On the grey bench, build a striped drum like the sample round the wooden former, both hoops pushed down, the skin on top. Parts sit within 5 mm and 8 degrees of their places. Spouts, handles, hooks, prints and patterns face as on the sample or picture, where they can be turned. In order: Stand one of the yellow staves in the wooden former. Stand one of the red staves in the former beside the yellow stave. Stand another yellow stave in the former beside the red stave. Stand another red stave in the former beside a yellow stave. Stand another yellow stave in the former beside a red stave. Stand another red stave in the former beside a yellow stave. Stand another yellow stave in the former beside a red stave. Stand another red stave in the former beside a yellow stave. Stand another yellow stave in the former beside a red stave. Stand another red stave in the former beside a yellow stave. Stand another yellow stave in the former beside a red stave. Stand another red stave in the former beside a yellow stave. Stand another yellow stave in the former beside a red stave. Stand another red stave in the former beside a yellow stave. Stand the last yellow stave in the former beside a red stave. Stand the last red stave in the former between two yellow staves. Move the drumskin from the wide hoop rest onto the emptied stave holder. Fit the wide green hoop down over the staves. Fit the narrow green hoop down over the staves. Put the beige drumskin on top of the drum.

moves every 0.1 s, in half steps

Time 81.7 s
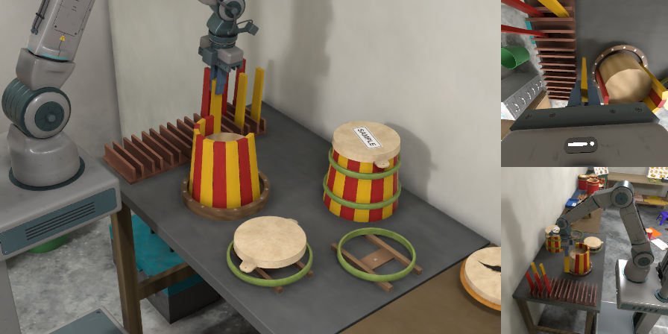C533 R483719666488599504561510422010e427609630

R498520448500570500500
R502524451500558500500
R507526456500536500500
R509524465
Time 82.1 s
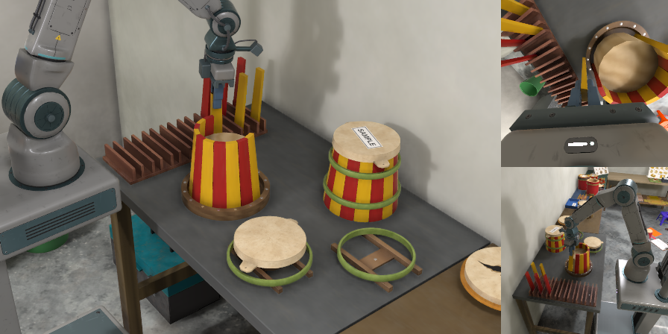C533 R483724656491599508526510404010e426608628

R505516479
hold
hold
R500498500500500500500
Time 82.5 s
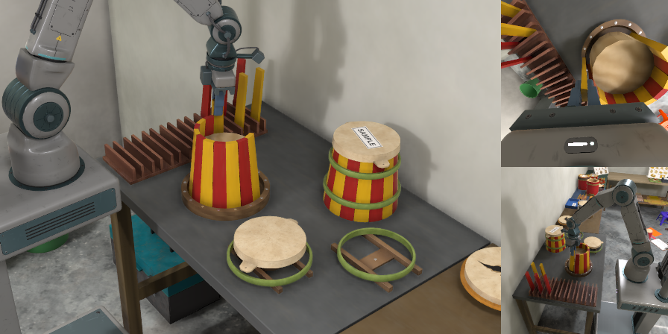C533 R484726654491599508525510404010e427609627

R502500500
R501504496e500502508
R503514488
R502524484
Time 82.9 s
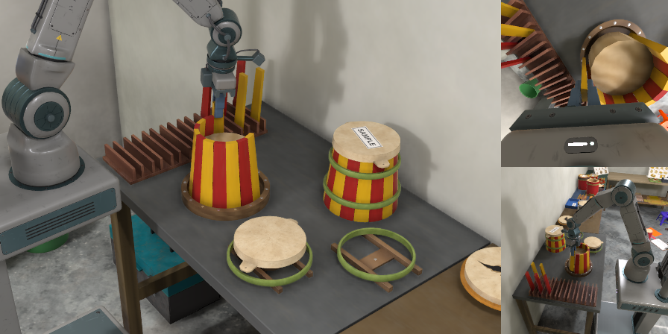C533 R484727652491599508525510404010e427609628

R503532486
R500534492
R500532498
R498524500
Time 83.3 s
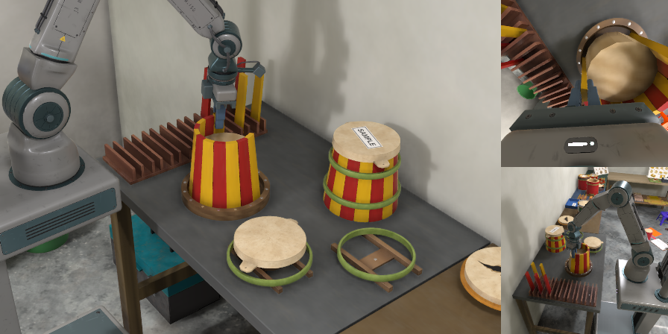C533 R484734651491599508525510404010e431611630

hold
hold
hold
hold
R500502500500500500522
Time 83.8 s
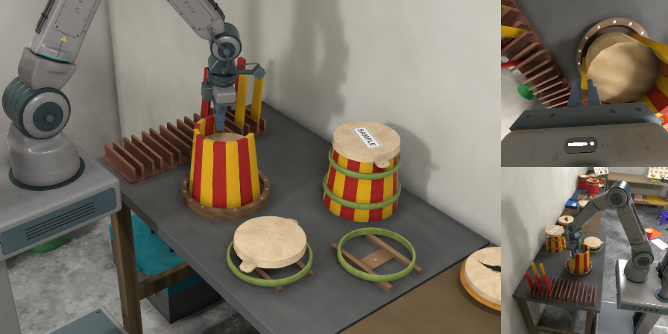C533 R484734651491599508525510404010e432612630

hold
hold
hold
R500488498
R502470499
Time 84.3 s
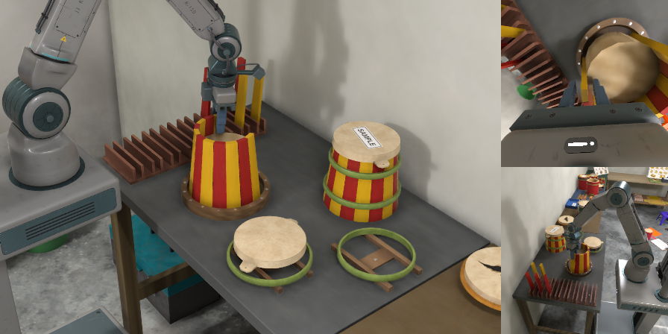C533 R484734651491599508525510404032e431611630

R504448499
R506432501
R504430517498508500500
R500442543496520501500
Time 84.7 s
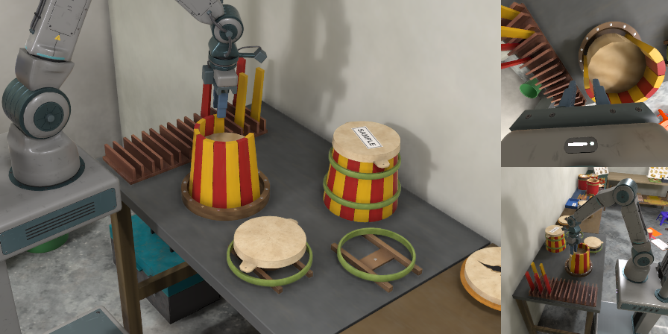C533 R485722652491599508523510403032e425608627

R494462577494536501500
R489482602490552500500
R486494618488566499500
R483500628487572501500
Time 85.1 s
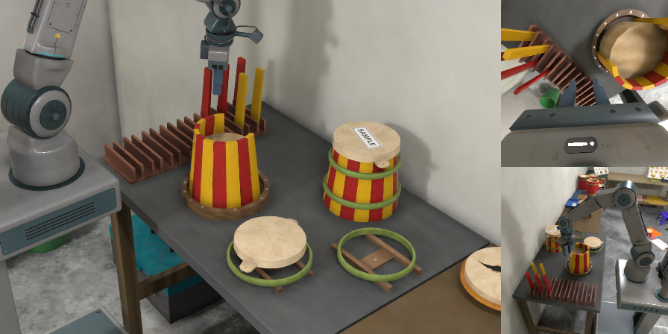C533 R483717670494600504490503401032e422609635

R483502630489574503500
R483502630488574505500
R482502625490574506500
R480504623490572506500
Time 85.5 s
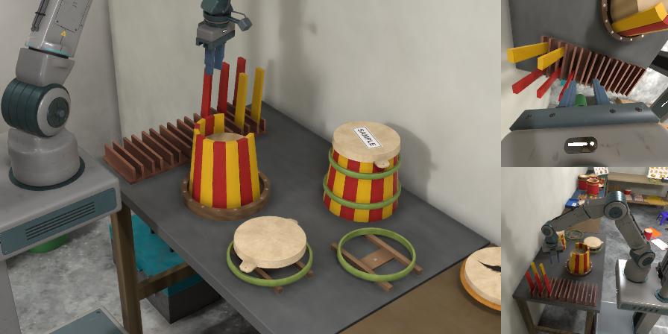C533 R480717696492600499443494418032e421617652

R482516607492560506500
R485534587495540505500
R488552557499522504500
R488566526
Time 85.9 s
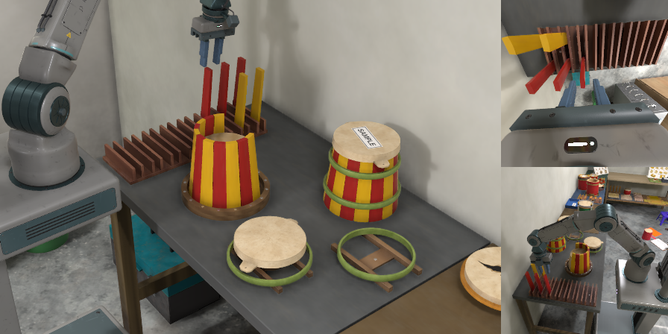C533 R477723714488599497421489440032e422628665

R490568506500504500500
R492560500
R496538501
R499518498
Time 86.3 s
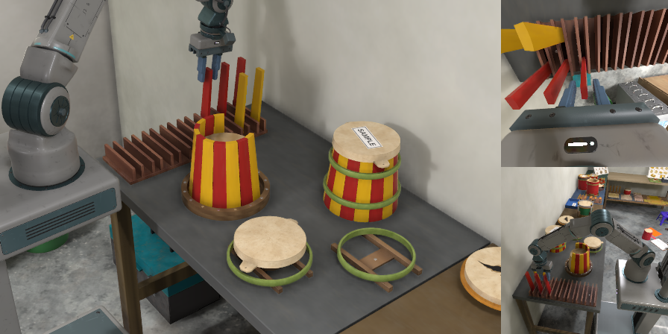C533 R475735715488599497420489441032e423632669

hold
hold
hold
R500500500502500500468
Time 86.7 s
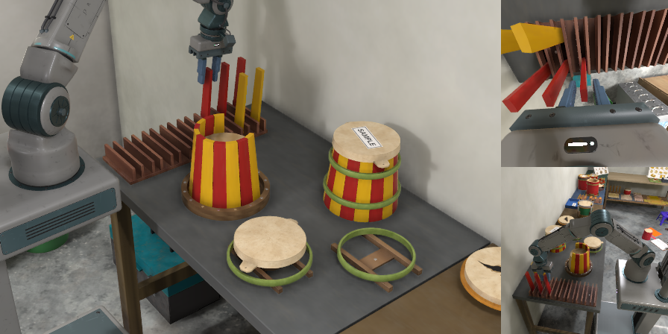C533 R475735715488599498420489441032e423632668

hold
hold
hold
R500496500
R502478500
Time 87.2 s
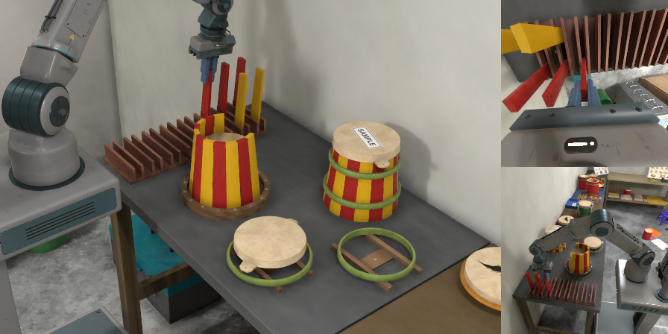C533 R475735715488599498420489441010e423632668

R502454500
R502432500
R505422495500498500500
R519430474498488500500
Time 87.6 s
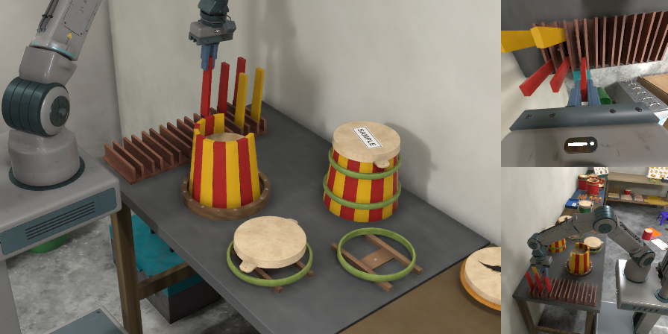C533 R476724715488599498420489441010e422628665

R535448449500476500500
R548470423500456500500
R554484412500436500500
R555494408500422500500
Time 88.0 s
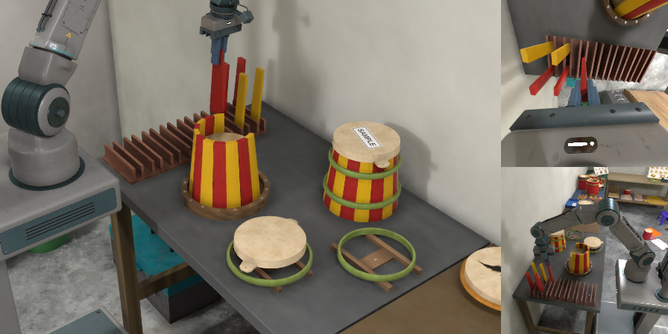C533 R484716702489599495440489421010e425623657

R555498410500420500500e523486464
R555500410500418498500
R553500408500418498500
R554500406500418500500
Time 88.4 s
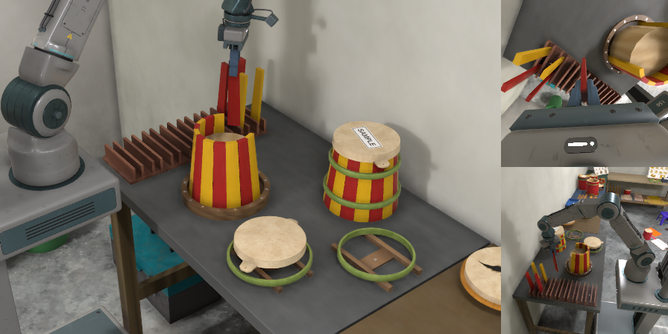C533 R495716684493599490492490401010e430620649

R556498407500420500500
R555500408498418500500
R553500408498418500500
R554500406500418500500
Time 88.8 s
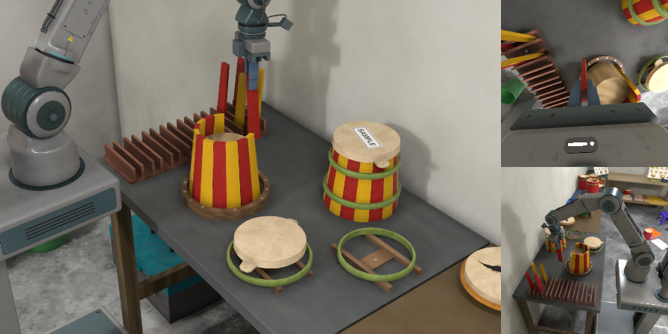C533 R506716665499599488546490412010e435617639

R554498404500420500500
R552500404500418498500
R546502402500420498500
R532506403498426500500
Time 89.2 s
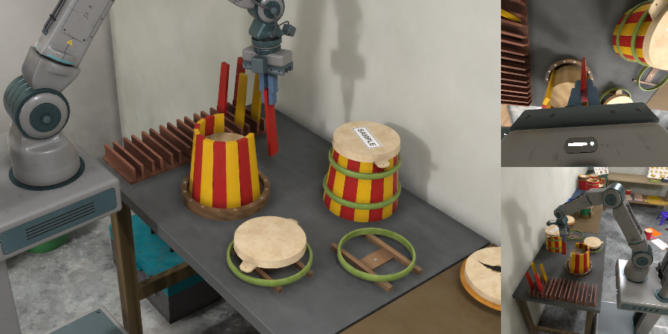C533 R516716646506599490586490450010e439615628

R514512411498436500500
R485526435500452500500
R463538458500468500500
R454540485500484500500
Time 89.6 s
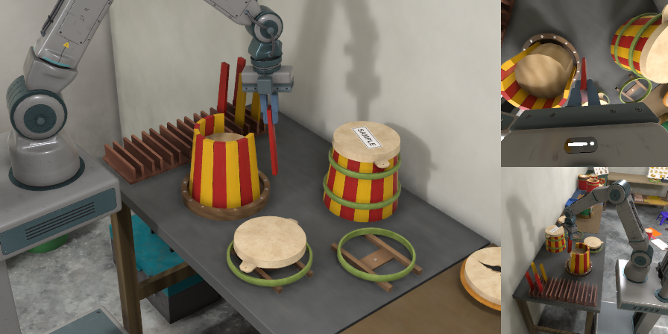C533 R515721631509599492598490483010e439613619

R459532498
R474520504500498500500
hold
hold
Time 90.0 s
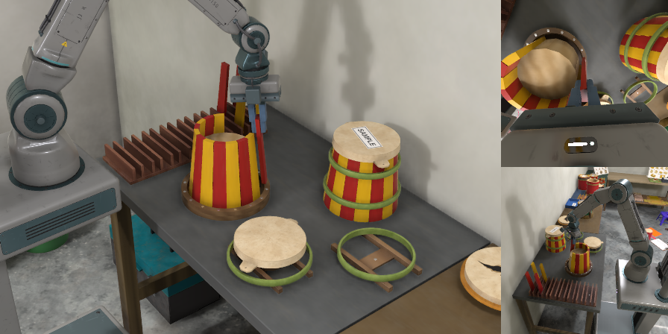C533 R509726631509599493599490486010e437612619

hold
R492508500
R485520501
R484528500
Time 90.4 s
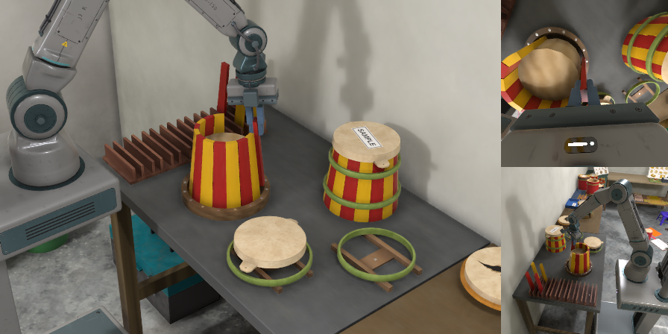C533 R507728631509599493599490486010e437612620

R490532500
R494532499
R499530498
R500518498
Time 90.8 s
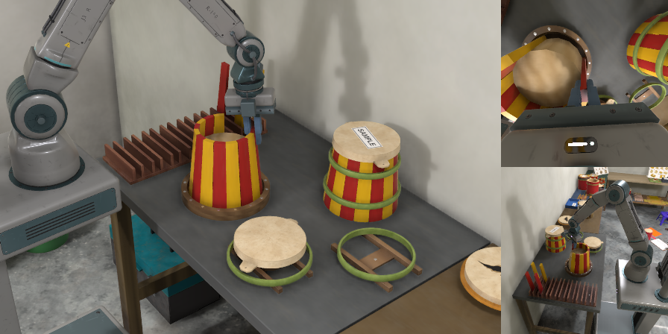C533 R506734631509599493599490486010e440614621

hold
hold
R500502500500500500522
hold
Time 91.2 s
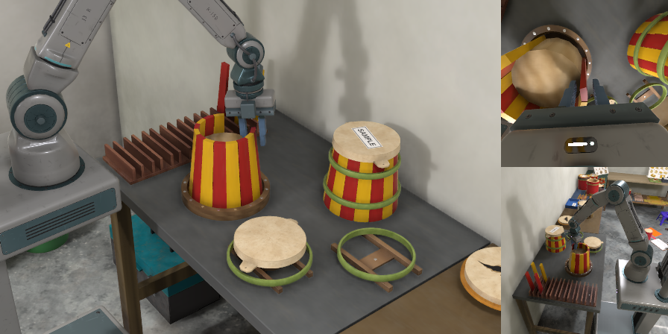C533 R506735631509599493599490486032e441614621

hold
hold
R500496500
R498478501
R497454505
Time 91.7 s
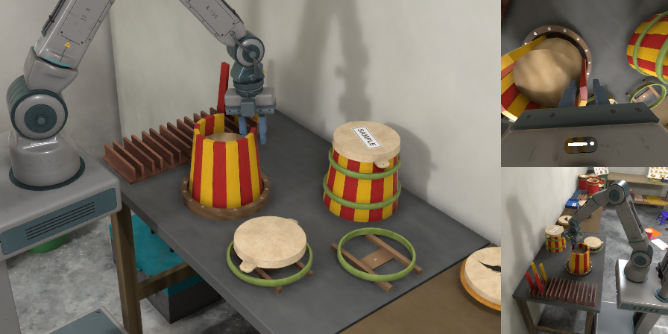C533 R506732631509599493599490486032e440613620

R493432513500502500500
R492426523500508500500
R493436544500526500500
R493456564500548502500
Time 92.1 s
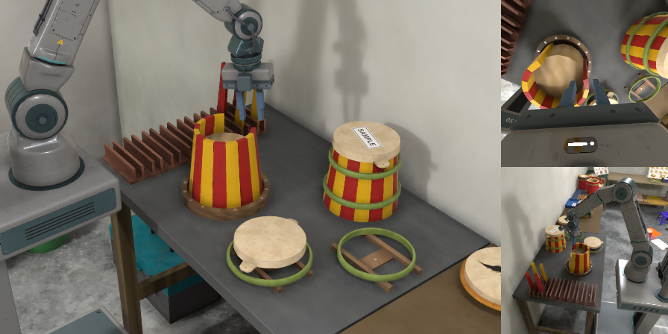C533 R505719637508599492596490474032e432609620

R493478579500566502500
R495492581500576500500
R495498579500580500500
R495500579500582500500
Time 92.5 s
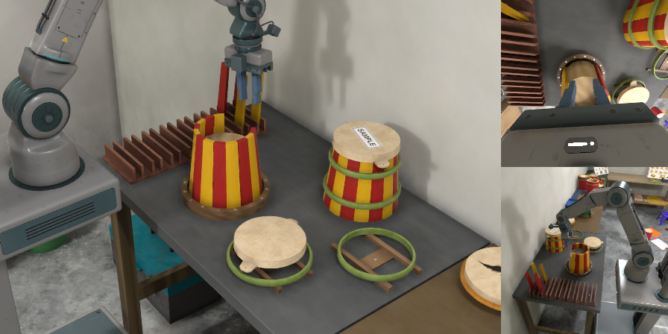C533 R504717653503599488571490430032e432612630

R495500579500582500500
R495500581500582500500
R495500581500582500500
R497502582502582500500
